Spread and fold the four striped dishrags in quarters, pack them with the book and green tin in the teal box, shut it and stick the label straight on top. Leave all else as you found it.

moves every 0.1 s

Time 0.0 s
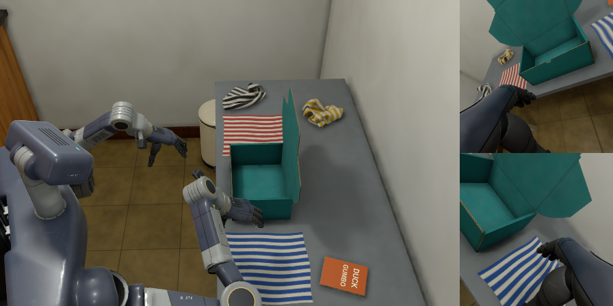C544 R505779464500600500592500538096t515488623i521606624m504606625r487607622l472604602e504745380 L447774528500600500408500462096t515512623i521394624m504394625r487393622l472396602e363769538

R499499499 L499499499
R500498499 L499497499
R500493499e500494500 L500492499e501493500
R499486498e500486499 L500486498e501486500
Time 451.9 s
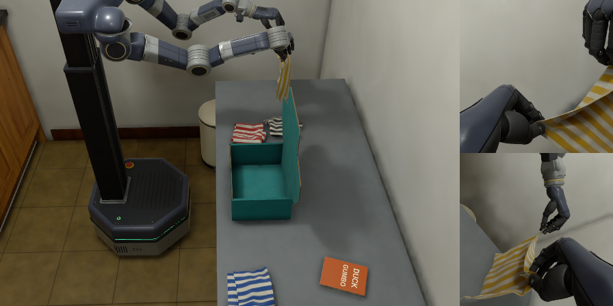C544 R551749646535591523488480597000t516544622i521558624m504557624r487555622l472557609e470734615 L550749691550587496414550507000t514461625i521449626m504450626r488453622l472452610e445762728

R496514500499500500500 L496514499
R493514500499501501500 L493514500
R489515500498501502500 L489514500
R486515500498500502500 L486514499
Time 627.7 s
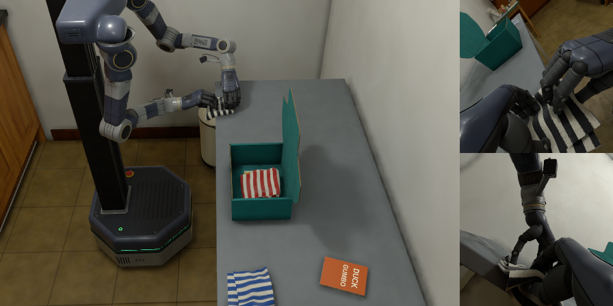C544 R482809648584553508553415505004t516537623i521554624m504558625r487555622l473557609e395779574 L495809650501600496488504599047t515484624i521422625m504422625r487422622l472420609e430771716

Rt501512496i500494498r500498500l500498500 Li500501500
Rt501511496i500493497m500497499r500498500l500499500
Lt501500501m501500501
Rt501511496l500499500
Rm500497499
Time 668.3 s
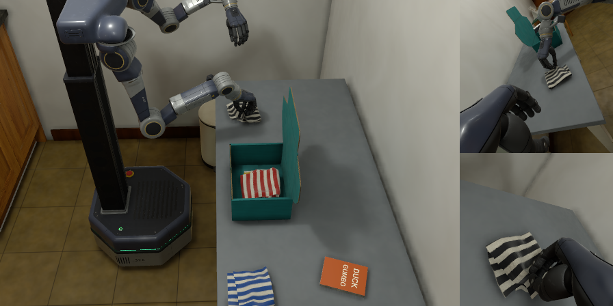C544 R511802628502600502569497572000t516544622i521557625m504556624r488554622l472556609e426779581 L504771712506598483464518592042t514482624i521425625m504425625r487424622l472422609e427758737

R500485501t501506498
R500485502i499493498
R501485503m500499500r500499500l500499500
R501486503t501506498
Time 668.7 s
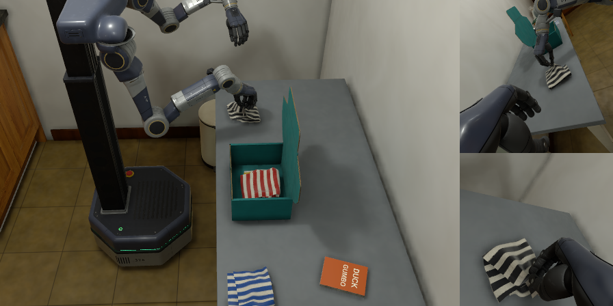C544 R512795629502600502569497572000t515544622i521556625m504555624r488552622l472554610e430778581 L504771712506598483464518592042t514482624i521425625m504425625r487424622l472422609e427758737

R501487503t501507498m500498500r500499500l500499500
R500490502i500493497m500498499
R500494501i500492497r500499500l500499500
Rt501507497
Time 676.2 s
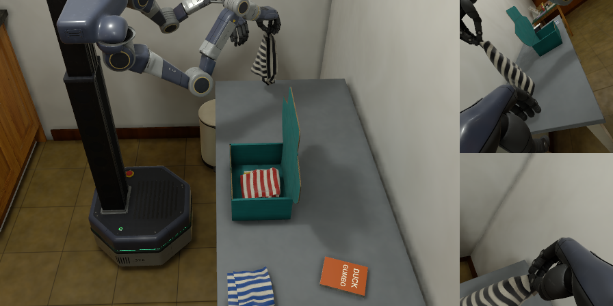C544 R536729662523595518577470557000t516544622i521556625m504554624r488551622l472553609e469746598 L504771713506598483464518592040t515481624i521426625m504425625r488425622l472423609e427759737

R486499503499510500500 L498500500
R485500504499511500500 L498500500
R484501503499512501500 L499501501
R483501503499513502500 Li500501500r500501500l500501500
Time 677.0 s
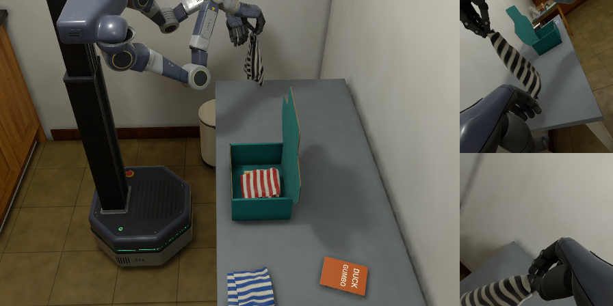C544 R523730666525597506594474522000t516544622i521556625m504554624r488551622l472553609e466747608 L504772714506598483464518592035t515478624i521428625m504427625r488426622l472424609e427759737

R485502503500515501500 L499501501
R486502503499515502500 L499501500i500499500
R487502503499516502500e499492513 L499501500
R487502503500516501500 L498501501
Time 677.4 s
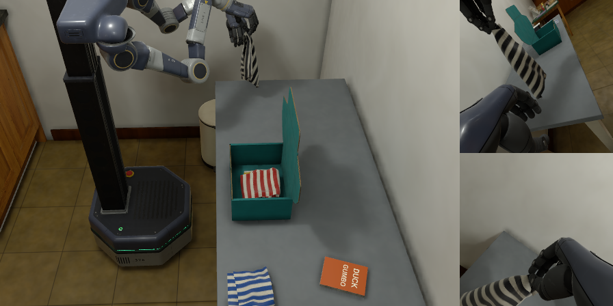C544 R517732667524597500597476499000t516544622i521556625m504554624r488551622l472553609e465744614 L504773715506598483464518592037t515479624i521427625m504428625r488427622l472425609e427759737

R487503503500516501500 L498501501
R487504503500517502500 L498501501
R488504503501517502500e488496523 L497501501
R488504503501517502500e471504535 L497501502
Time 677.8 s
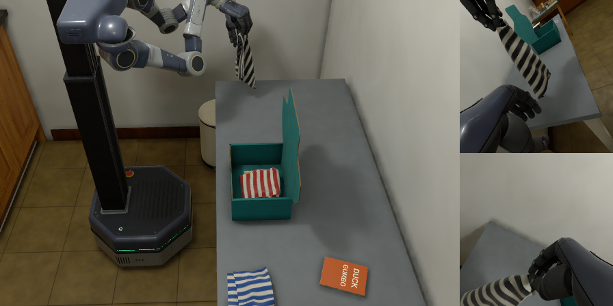C544 R512734669521598495594479474000t516544622i521556625m504554624r488551622l472553609e461742622 L503774716506598483464518592037t515479624i521427625m504428625r488427622l472425609e426759737

R488506503500517503500e462505539 L497501502
R489508502500516503500e466500533 L496500501
R491508501501515502500e472497526 L496501500
R493508500501514502500e477495520 L496501500
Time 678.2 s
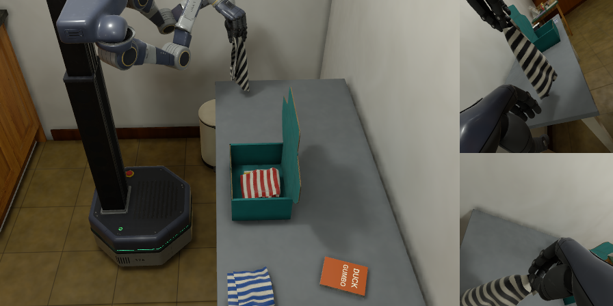C544 R507737670514599492586483451000t516544622i521556625m504554624r488551622l472553609e447743637 L502775717506598483464518592037t515479624i521427625m504428625r488427622l472425609e425760737

R495509500501512502500e484494515 L496501500
R497511499501510502500e489495511 L497502499
R500514496501509502500e491498507 L497502497501498500500
R503516493502508502500e492501504 L497501495501496500500
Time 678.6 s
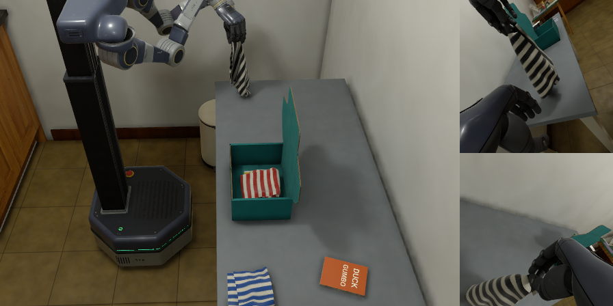C544 R507743670510599492578487438000t516544622i521556625m504554624r488551622l472553609e441742642 L501776717506599484462517591037t515479624i521427625m504428625r488427622l472425609e424761737

R507522488502507502500e491505502 L496501492501493500500
R510527484502506502500e490507501 L496501490502490501500
R512530481502506502500e493509498 L496501488503488501500
R514531479503506502500 L496502486503488501500
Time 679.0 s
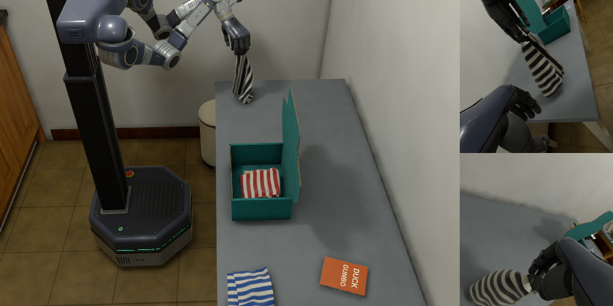C544 R512756663505600494572492431000t516544622i521556625m504554624r488551622l472553609e437745642 L500777712507599488448514584037t515479624i521427625m504428625r488427622l472425609e420765733

R515531478502504502500 L497502485502488501500
R515530477502503502500 L498502485502487501500
R514527478 L498502485502488501500
R513525479502500501500 L499503486502490501500
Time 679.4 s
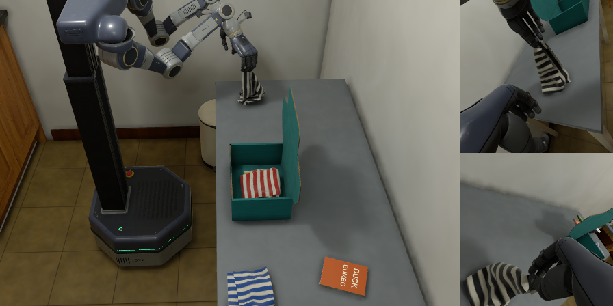C544 R519769654502600497569496428000t516544622i521556625m504554624r488551622l472553609e438751636 L499778706507599493433510574037t515479624i521427625m504428625r488427622l472425609e416770727

R513524479 L500504486501492501500
R514523477501499501500 L500505485501492501500
R515522476501497501500 L501506484501492501500
R515522476501496500500 L501506483501492501500
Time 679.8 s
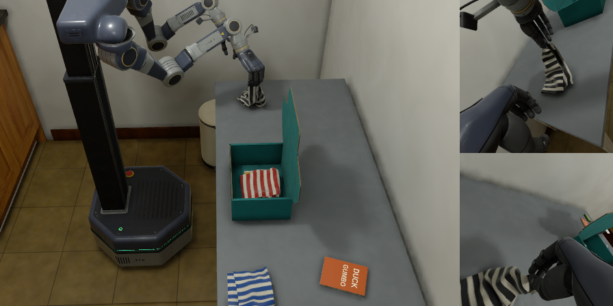C544 R525780644500600499571499430000t516544622i521556625m504554624r488551622l472553609e440756630 L500781700506600495424508565037t515479624i521427625m504428625r488427622l472425609e414773722

R514522476501496500500 L501506483501492501500
R513520476500496500500 L500507482501493501500
R513518476500495500500 L501507482501492501500
R512517477501495500500 L501507481501492501500
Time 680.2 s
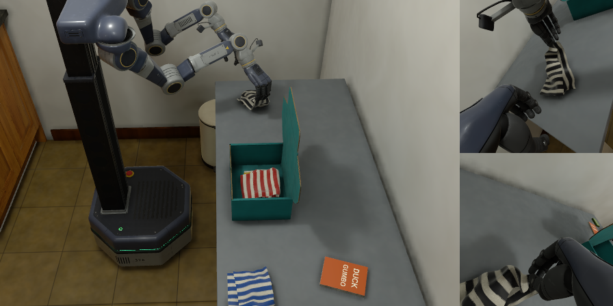C544 R532789633500600499576500435000t516544622i521556625m504554624r488551622l472553609e441761624 L500784693505600497417506555037t515479624i521427625m504428625r488427622l472425609e413775717

R511515479501494500500 L501506481501492500500
R509513481500493500500 L502506482500493500500
R507511483500492499500 L502506483500493501500e500501496
R506509484500491499500 L502505483501493501500
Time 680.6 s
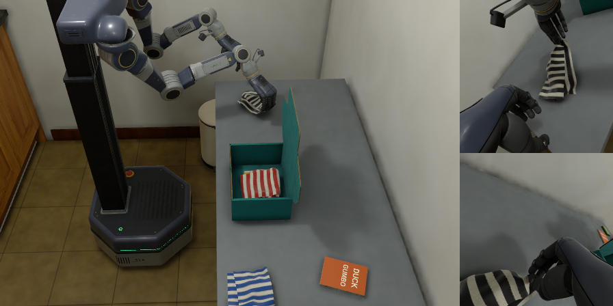C544 R536795626500600500583500444000t516544622i521556625m504554624r488551622l472553609e441764619 L502787685504600498411504545037t515479624i521427625m504428625r488427622l472425609e413777713

R504507486500490500500 L502504483501494500500
R504506487500490500500 L502504484500494500500
R504506489500490500500 L502504486500495500500
R503504490500491499500 L501503488500496500500
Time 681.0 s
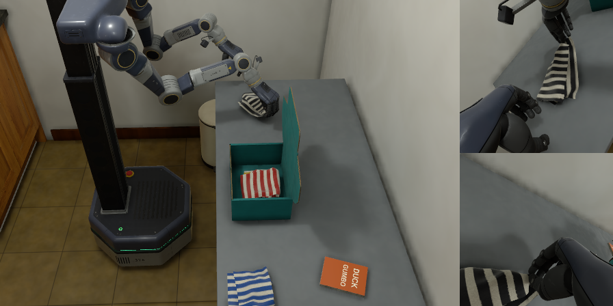C544 R538797620500600500591500458000t516544622i521556625m504554624r488551622l472553609e440767614 L503789679504600499407504538037t515479624i521427625m504428625r488427622l472425609e413777710

R502503492500492499500 L501502489500496500500
R501502493500493500500 L501502490500496500500
R501502494500495500500 L501502492500497500500
R500502495500496500500 L500502494
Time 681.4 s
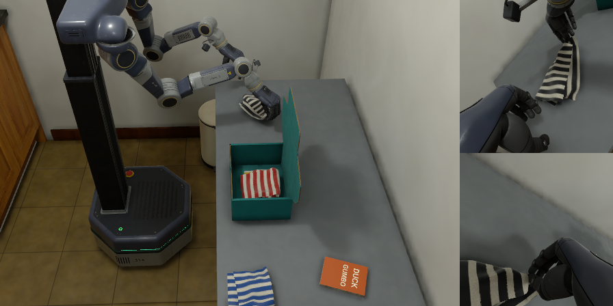C544 R539799618500600499594500467000t515544622i521556625m504554624r488551622l472553609e439768612 L504790675504600499406504533037t515479624i521427625m504428625r488427622l472425609e414778709

L499501496500499500500
hold
L499499500
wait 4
R500499500 L500499500
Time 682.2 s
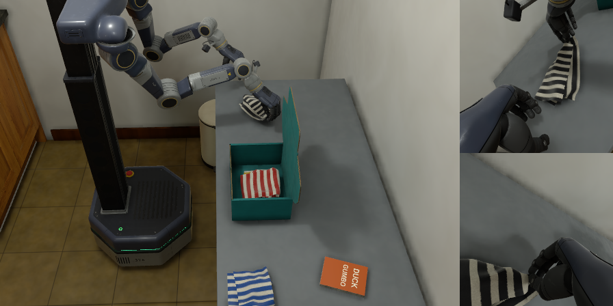C544 R539799617500600499595500468000t515544622i521556625m504554624r488551622l472553609e439768611 L504791674503600499405504532037t515479624i521427625m504428625r488427622l472425609e414778709

hold
L499500500
hold
hold
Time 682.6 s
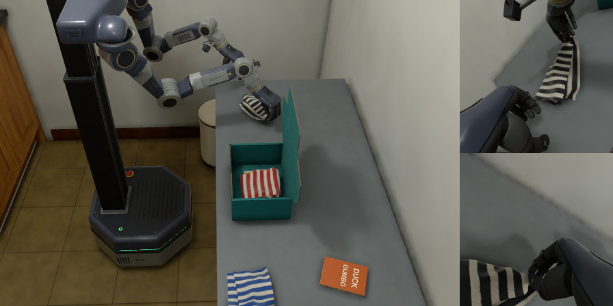C544 R539799617500600499595500468000t515544622i521556625m504554624r488551622l472553609e439768612 L504791675503600499405504532037t515479624i521427625m504428625r488427622l472425609e414778709

L501499497
L504500495500501500500i500501500
L507501492
R499500500 L509501490500501500500
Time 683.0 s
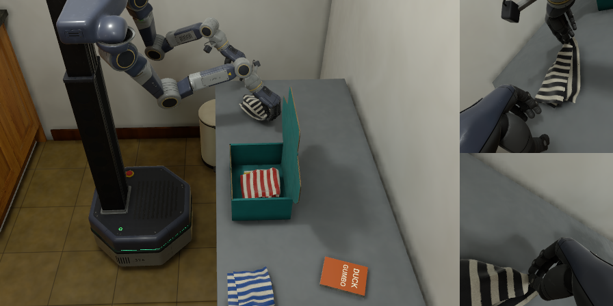C544 R539799617500600499595500468000t515544622i521556625m504554624r488551622l472553609e439768612 L506791673503600499406503533036t515479624i521428625m504428625r488427622l472425609e417777710

L511502488
L512504487500502500500l500501500
L512505487t500499500m500501500
L512505487500501499500
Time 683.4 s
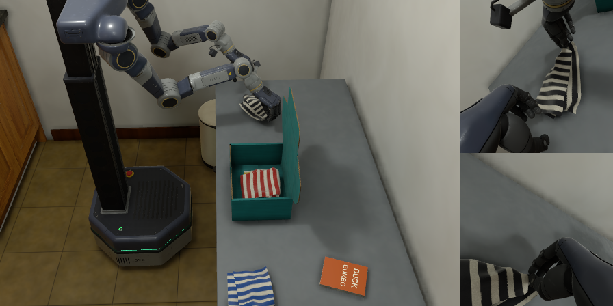C544 R539799618500600499595500468000t515544622i521556625m504554624r488551622l472553609e439768612 L511793667503600499406503535036t515479624i521428625m504428625r488427622l472426609e424774712

L512506487
L511506488i500501500r500501500
L511507488
L512508488
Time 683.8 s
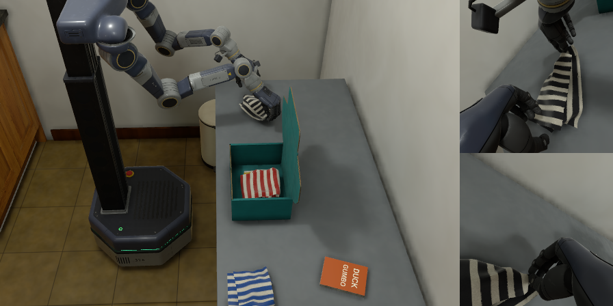C544 R539799618500600499595500468000t515544622i521556625m504554624r488551622l472553609e439768612 L517796662503600499407503535035t515478624i521429625m504428625r488428622l472426609e429773712

L512510488
L511511488i500499500
L506513492
L502514497
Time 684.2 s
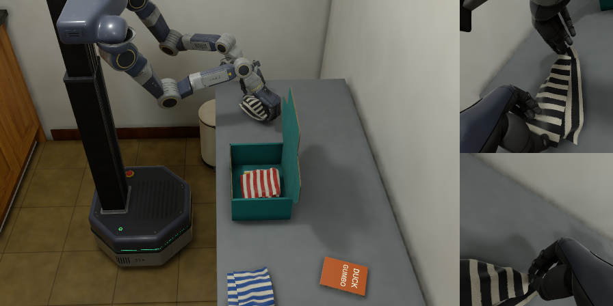C544 R539799617500600499595500468000t515544622i521556625m504554624r488551622l472553609e439768612 L522801657503600499406503535035t515478624i521428625m504428625r488428622l472426609e433771710

L500514499e499500501
L499513499
L499511500
L499508500
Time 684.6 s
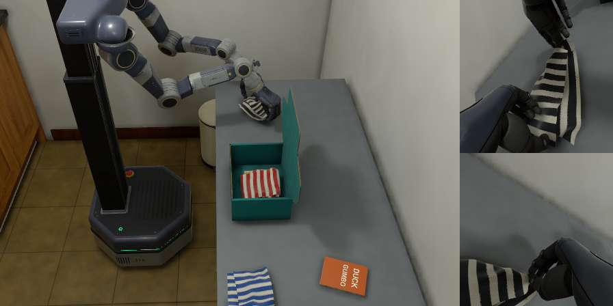C544 R539799618500600499595500468000t515544622i521556625m504554624r488551622l472553609e439768612 L522807657504600499407504535035t515478624i521428625m504428625r488428622l472426609e432772710

L499504500
hold
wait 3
L499500499t500500501
L499501499
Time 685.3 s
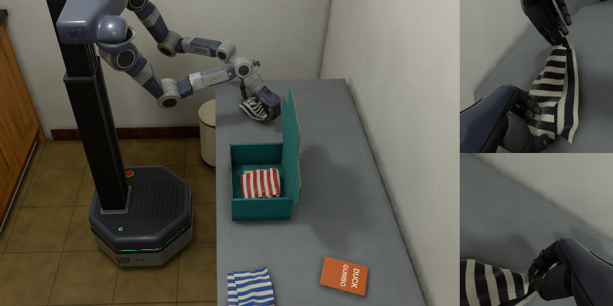C544 R539799618500600499595500468000t515544622i521556625m504554624r488551622l472553609e439768612 L522808657504600499407504535035t515478625i521428625m504428625r488428622l472426609e432772710

hold
L499501500t500497500i500503500m500503500r500503500l500503500
Lt500493499m500502500r500506500l500506500
L499501499t501488497i500506499m500503499r500506500l500506500
L499501499t501485496i500507498m500504499r500505500l500505500
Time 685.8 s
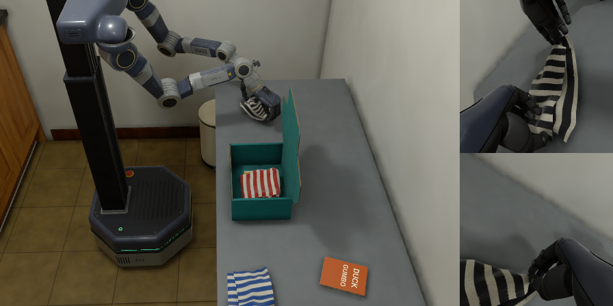C544 R539799618500600499595500468000t515544622i521556625m504554624r488551622l472553609e439768612 L522809657504600499406504535026t515472624i521432625m504431625r488433622l472431609e432772710

Lt501492498i500505499m500503499
L499501500t500499500i500501500m500501500r500502500l500502500
Lt500503502r500502500l500502500
Lt500504502
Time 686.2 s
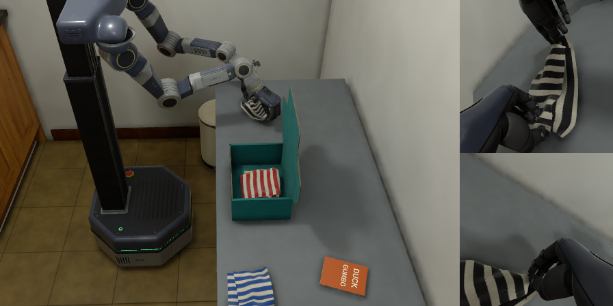C544 R539799618500600499595500468000t515544622i521556625m504554624r488551622l472553609e439768612 L522809657504600499407504535017t516466623i521435624m504433624r488437622l472435609e431772710

L500501500t500504501r500502500l501502500
Lm500501501r500502500
L499501500i500499501
Lt499503501l500501500
L499502500
hold
Ll500501500
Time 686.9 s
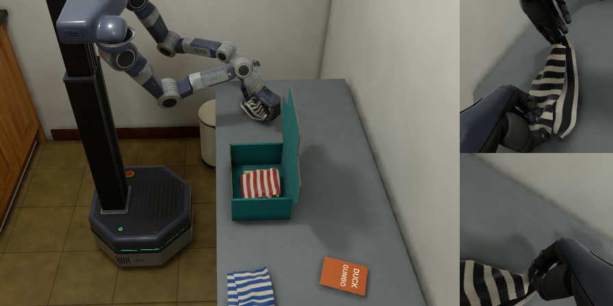C544 R539799617500600499595500468000t515544622i521556625m504554624r488551622l472553609e439768612 L522810657504600499407504535019t515468624i521435625m504434625r488439622l473437609e431772710

L499502500r500499500l500499500
Lt500501501i500502500m500503500r500498500l500497500
L499501500t500498500m500501500r500501500l500501500
Lt500492498i500505499m500503499r500502500
Lt501488496i500507498m500504498r500503500l500504500
hold
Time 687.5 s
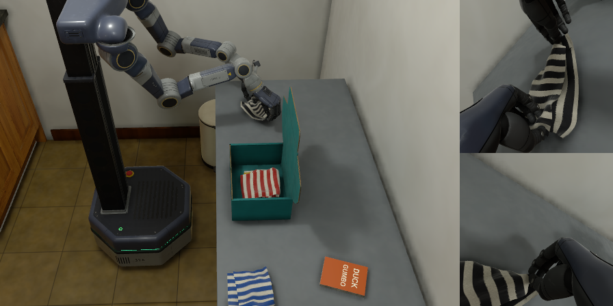C544 R539799618500600499595500468000t515544622i521556625m504554624r488551622l472553609e439768612 L522810657504600499407504535010t516463622i521439625m504438624r488440622l472438609e432772710

Lr500502500
L498501499m500501500
L498502499
Lt501496499
Li499505499m500501500
Lt501495499
Lr500501500l500501500
Lm500502500
Lt501495499i500505499r500502500l500501500
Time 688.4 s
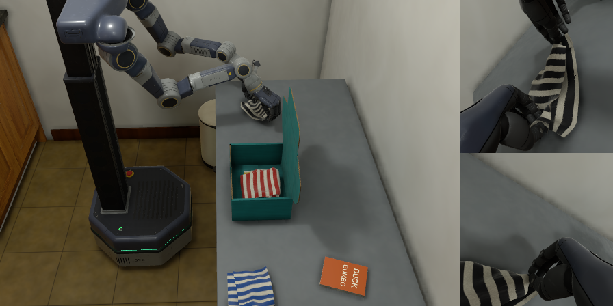C544 R539799618500600499595500468000t515544622i521556625m504554624r488551622l472553609e439768612 L522810657504600499407504535004t516459622i521440625m504440624r488442622l472440609e431772710

Ll500501500
Lt501494498i500506498l500501500
Lm500502500r500501500l500502500
Lt501494498i500506498r500501500
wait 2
L499497500m500502499r500501500
L499494500
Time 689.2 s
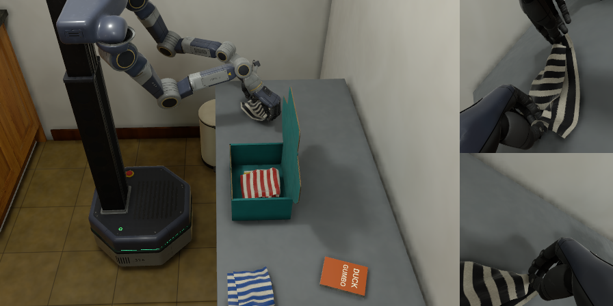C544 R539799618500600499595500468000t515544622i521556625m504554624r488551622l472553609e439768612 L522809657504600499407504535001t516457622i521442624m504441624r488444622l472443609e432772710

L499490499t501494498
L499485499
L499483500i500505499
L499483500
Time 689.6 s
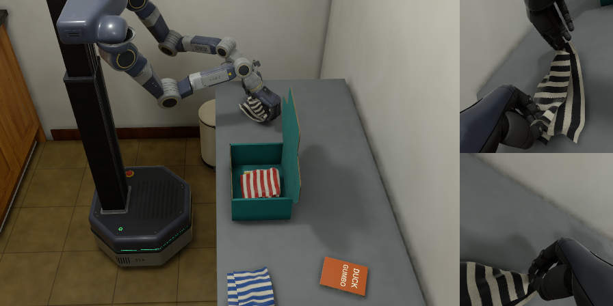C544 R539799618500600499595500468000t515544622i521556625m504554624r488551622l472553609e439768612 L522804657504600499406504535000t516457622i521442625m504442624r488445622l472443609e433772710

L498484501
L498483502i499506498m500502499r500501500l500501500
L498484503
L498485503
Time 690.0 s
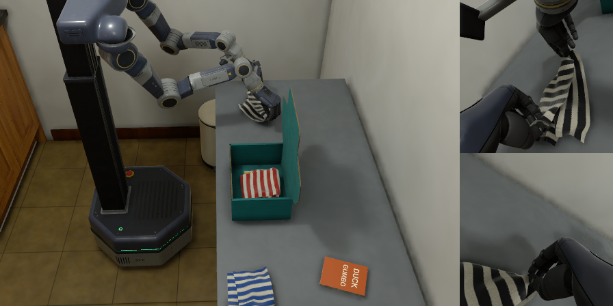C544 R539799618500600499595500468000t515544622i521556625m504554624r488551622l472553609e439768612 L522797658504600499407504535000t515457622i521442625m504442624r488446622l472443609e435770711

L498487502m500502500
L499490502
L499495501
Lt501493498
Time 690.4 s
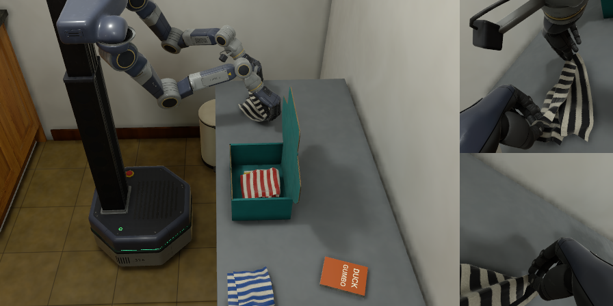C544 R539799618500600499595500468000t515544622i521556625m504554624r488551622l472553609e439768612 L521793659504600499406504535000t515457622i521442625m504442625r488446622l472444609e436770712

Lm500502499
hold
Lm501503499l500501500
Li500507498r500501500
R498497499500498500500 L499498500500501500500
R497494500500496500500 L498496501m500503499
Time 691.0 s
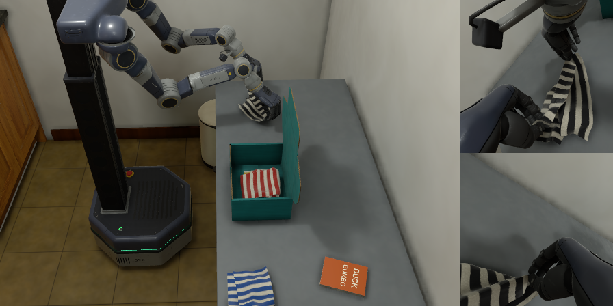C544 R539798617500600499595500470000t515544622i521556625m504554624r488551622l472553609e439768611 L521792659504600499407504536000t516457622i521442625m505443625r488447622l472445609e436770712

R495490500500495499500 L498492502500501500500
R493486500500493499500 L497489502500502500500t501492497
R491483501500490499500 L497487503500502500500
R489480501500488499500 L496484504500502500500
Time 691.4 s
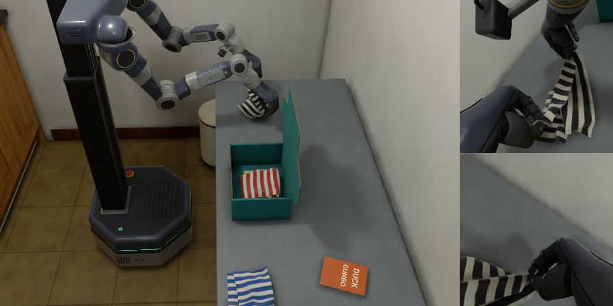C544 R536792618502600499598498482000t515544622i521556625m504554624r488551622l472553609e437770610 L520788660503600499408504538000t516457622i521442625m504443625r488447622l472445609e437769713

R488477501500487499500 L495482504500503500500e505494508
R487476501501487499500 L494481504500503500500e505494509
R486477501501487499500 L494481504500503499500
R486477500500487499500 L494481504499503499500
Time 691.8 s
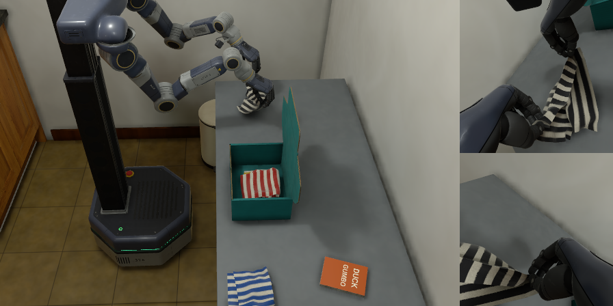C544 R530782619504600500600496502000t515544622i521556625m504554624r488551622l472553609e436771609 L518779662504600498410505543000t516457622i521442625m504443625r488447622l472445609e438767716

R486476500500487499500 L493480503499503500500
R486476500500488499500 L493480503500503500500
R485477500501488499500 L493480502
R484478500501488499500 L492480502500502500500
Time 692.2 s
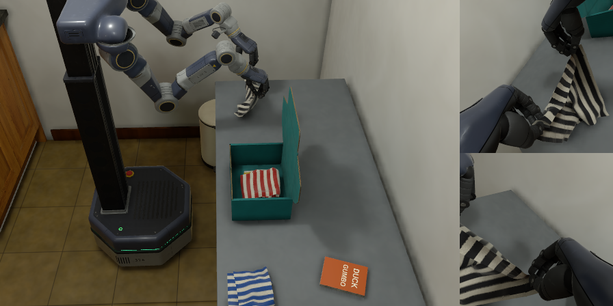C544 R524771619506600502597494522000t515544622i521556625m504554624r488551622l472553609e437771608 L516771664504600498411505546000t516457622i521442625m504443625r488447622l472445609e440764718

R484478500500489499500 L491480502500503500500
R484478500500489499500 L490480502500503499500
R483478500500489500500 L490480502500503499500
R483479500500490500500 L490480501499503500500
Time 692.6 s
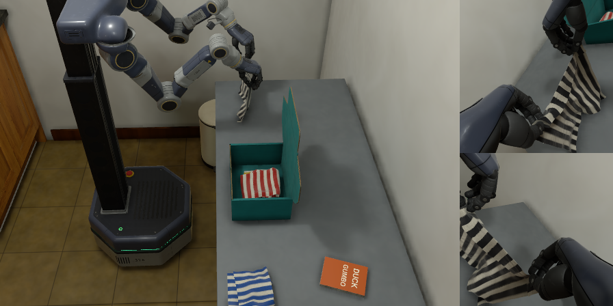C544 R517762619507600502592493538000t515544622i521556625m504554624r488551622l472553609e439770608 L512762665505600497414506550000t516457622i521442625m504443625r488447622l472445609e442762720

R483479499501490500500 L489480501499503500500
R482479499501490500500 L488480501500503499500e505491507
R482480499501491499500 L488480501500502499500e506491507
R482481499500491499500 L488481501500502500500e507492505
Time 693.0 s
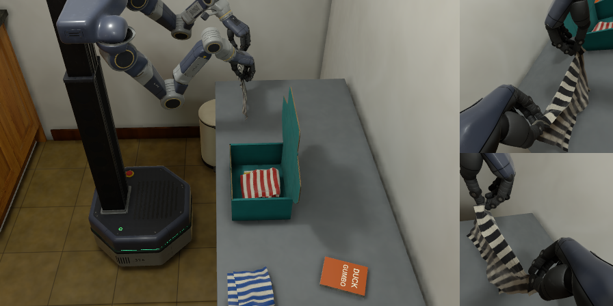C544 R510753620507600504586491551000t515544622i521556625m504554624r488551622l472553609e443767609 L507753666506600496416508553000t516457622i521442625m504443625r488447622l472445609e445759723

R484483499500492500500 L488483500500502500500e506493504
R486486499500494500500 L490485500500502499500
R490486499501495499500e511497489 L492489500
R493490499501496500500e515503465 L494492500499501500500
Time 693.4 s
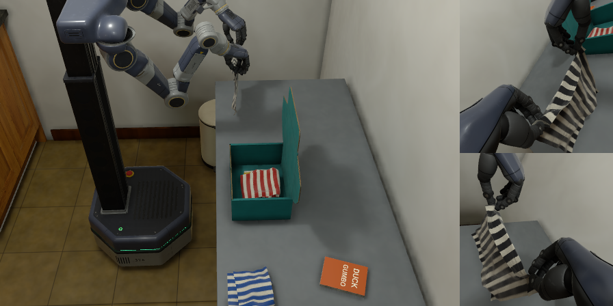C544 R505746620509599506580490559000t515544622i521556625m504554624r488551622l472553609e447765608 L503748666507600495417509555000t516457622i521442625m504443625r488447622l472445609e447756724

R494497499500498501500e511505462 L496495499
Re504503480
hold
hold
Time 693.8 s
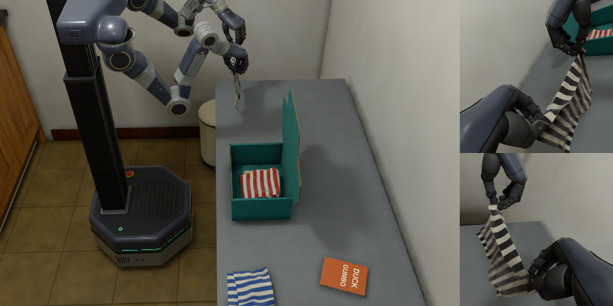C544 R504746620507600505580491559000t515544622i521556625m504554624r488551622l472553609e450767598 L503747666507600495417509556000t516457622i521442625m504443625r488447622l472445609e447756724

hold
R499500499 L499499500
hold
hold
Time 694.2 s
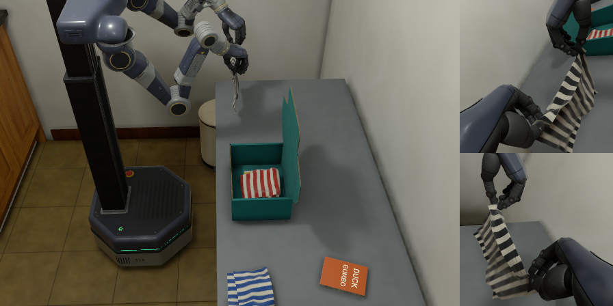C544 R504747620507600505580491559000t515544622i521556625m504554624r488551622l472553609e450767598 L503747666507600495417509556000t516457622i521442625m504443625r488447622l472445609e447756724

hold
hold
hold
hold
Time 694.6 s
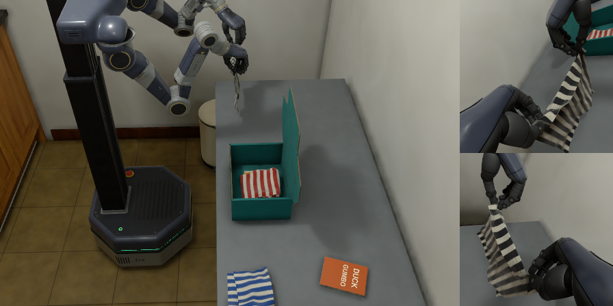C544 R504747620507600505580491559000t515544622i521556625m504554624r488551622l472553609e450767598 L503747666507600495417509556000t516457622i521442625m504443625r488447622l472445609e447756724

hold
hold
hold
hold
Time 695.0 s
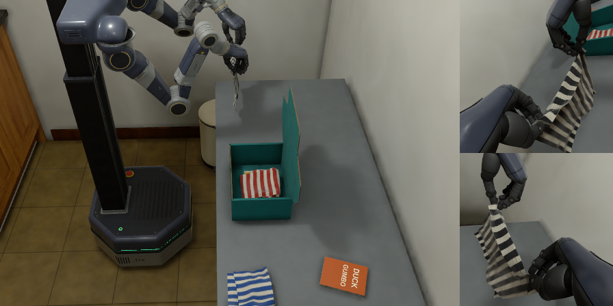C544 R504747620507600505580491559000t515544622i521556625m504554624r488551622l472553609e450767598 L503747666507600495417509556000t516457622i521442625m504443625r488447622l472445609e447756724

hold
hold
R499502500 L499502500
R498506500 L499505500
